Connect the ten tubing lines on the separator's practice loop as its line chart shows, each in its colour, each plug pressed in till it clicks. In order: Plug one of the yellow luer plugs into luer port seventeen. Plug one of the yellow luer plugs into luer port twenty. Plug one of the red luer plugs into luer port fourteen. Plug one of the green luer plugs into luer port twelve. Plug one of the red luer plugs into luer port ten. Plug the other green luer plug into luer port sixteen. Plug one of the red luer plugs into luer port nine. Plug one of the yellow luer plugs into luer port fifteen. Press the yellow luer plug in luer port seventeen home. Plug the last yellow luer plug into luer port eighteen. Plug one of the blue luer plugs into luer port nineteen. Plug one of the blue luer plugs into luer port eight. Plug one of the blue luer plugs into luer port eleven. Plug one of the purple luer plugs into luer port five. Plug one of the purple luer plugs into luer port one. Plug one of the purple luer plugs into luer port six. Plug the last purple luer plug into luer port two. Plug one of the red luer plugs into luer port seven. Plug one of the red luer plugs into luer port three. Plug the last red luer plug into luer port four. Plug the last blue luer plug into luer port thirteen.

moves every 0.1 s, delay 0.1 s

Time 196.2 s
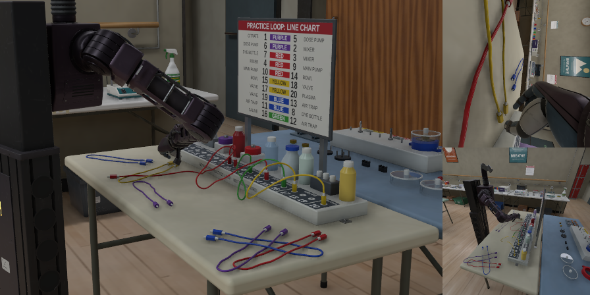C513 R459627742525566571410489542014t513521604i513558605m505537562r492534555l482532550e488577644

R503517505
R500513501
R499508500
hold
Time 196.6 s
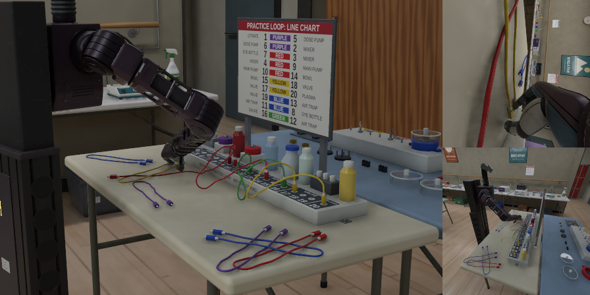C513 R461633745526565572410489543014t513521604i513558605m505537562r492534555l482532550e487575649

hold
hold
Rt502504500i500495500
hold
Ri500495500
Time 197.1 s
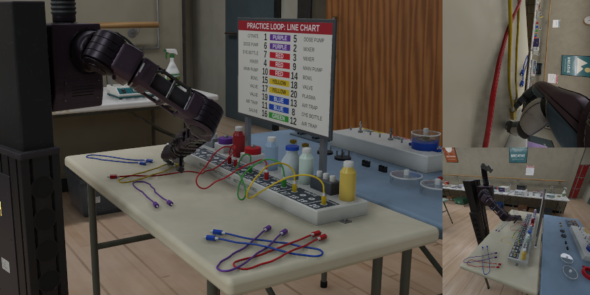C513 R461634745526565572410490543013t511521604i513557605m505537562r492534555l482532550e487575649

Rt502504500i501495500
Ri501495500
Rt502504500i501495500
Rt501504500i500495500
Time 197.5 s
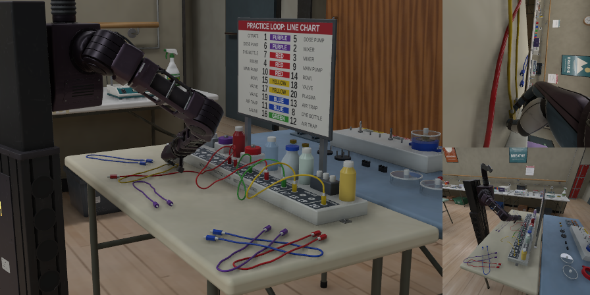C513 R461634745526565572410490543006t511525604i513550606m505537562r492534555l482532550e487575649

Rt501504500i500495500
Rt502504499i501495498l501500499
Rt503511497i502488495m500500498r500501498l501500498
Rt503511496m500500497r500500497
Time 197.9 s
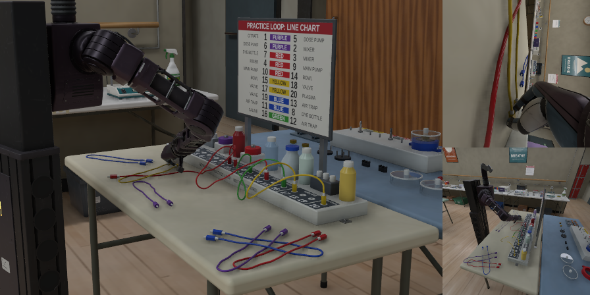C513 R461634745526565572410490542003t511527605i513548606m505537562r492534555l482532550e487575649

Rt502509497i501492497l501500498
Rm500500497r500500498l501500498
Rr500500498l501500498
Rm500500497r500500498l500500498
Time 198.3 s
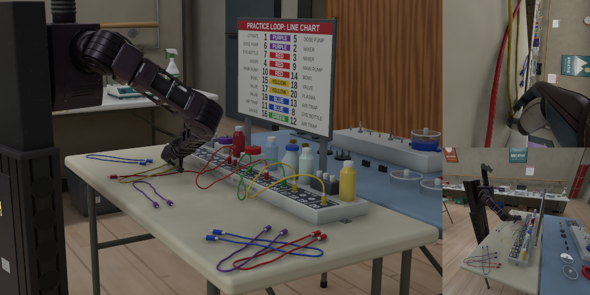C513 R461634745526565572410490543002t511527604i514547605m506537559r492534552l483533547e487575649

hold
Rm500500497r500500498l500500498
hold
R500495500
R503487498m500500498r500501498l500501499
R511475492501502502500
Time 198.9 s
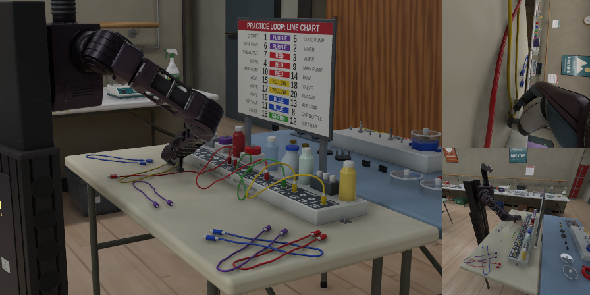C513 R461633745526565572410490543002t511527604i514547605m506537555r492533549l482533545e487575649

R521466487502505506500e518480478
R528463482505510512500t502510497i501491496m500501499r500501499l500501499
R532465479508515518500t502512496i502489495
R534470477510518520500t502514496i502487495
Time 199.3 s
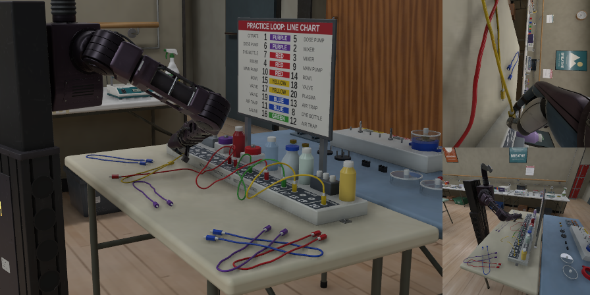C513 R468621741526565572414481548003t511527604i514547605m506538553r492534548l482534544e493570640

R536471476511520520500t503516495i503485494r499501499l500501499
R536473476511520519500t503518494i503483493
R536476475510520519500t503519493i503481491
R537478473510521520500r500501500
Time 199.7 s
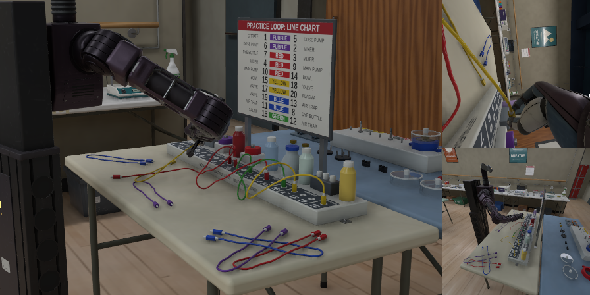C513 R482610732527562573438453563001t511528604i516546605m506538553r491536547l482535543e492571623

R535481472509521521500t505518493e485509463
R535483469509521522500e487504466
R534486468509521521500
R533488467510521521500
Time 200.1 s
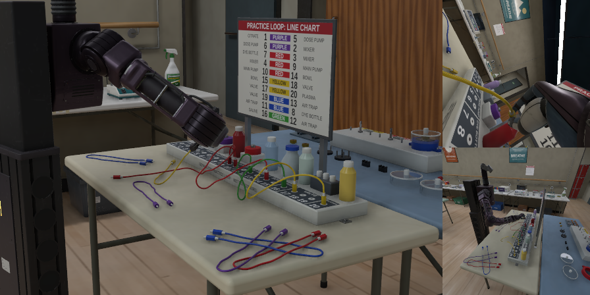C513 R497602720530562573473432569001t510528604i514546605m506538553r491536547l482535542e488574608

R532490466509521521500
R532492464509521521500
R531494462508521520500t506519493e497484476
R530497460508522519500e497482477
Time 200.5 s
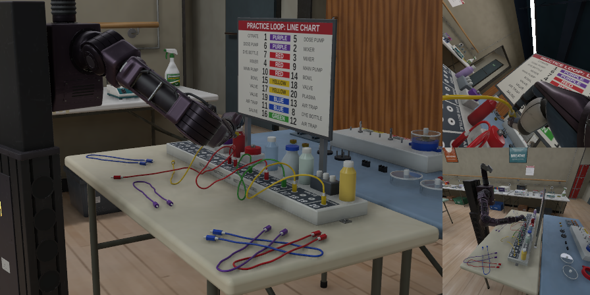C513 R510598706532562571513422562001t510528604i514546605m506538553r491536547l482535542e485570597

R529499459508522519500e497482479
R528501459508522519500e496483481
R527502459508522518500e497483483
R526503458508523518500
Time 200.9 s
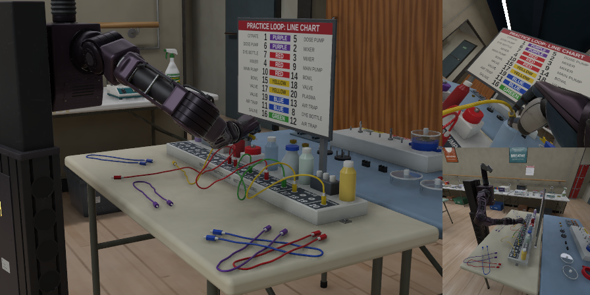C513 R523597690536563568550425543001t510528604i514546605m506538553r491536547l482535542e484563589

R524504457509524518500t507519492i503482491
R522505457509524517500
R520506456509524517500
R518507455508523517500
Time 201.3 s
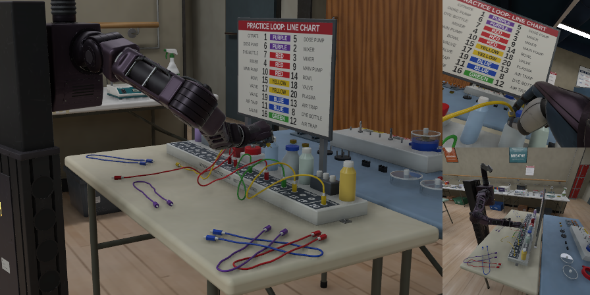C513 R533599673541565564577437515001t511528604i515546605m506538553r491536547l482535542e483556583

R517508454508524517500
R515510454508524516500
R514512454508524516500
R513513456508524517500
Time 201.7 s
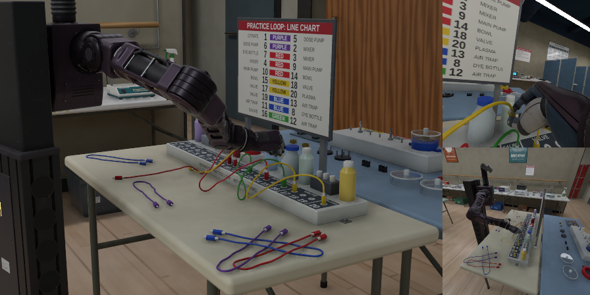C513 R540602654545568558588457482001t511528603i515546605m506538553r491536547l482535542e483547579

R512513459508525518500
R512515463508525517500
R513518466507524516500t504519493i503480491
R513521475505518512500
